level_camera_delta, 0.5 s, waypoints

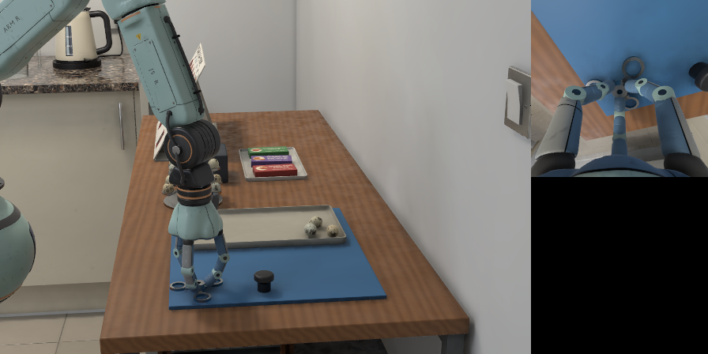R -125 610 1331, 0 100 0, 70 0 -71, 18, tips 0 -16 146, 15 9 146, -15 9 146. Base. Camera 637, 0 30 95, 100 1 0

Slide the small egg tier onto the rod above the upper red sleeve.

R500461507500501500485t500510495i487492493m514491493 B500500500
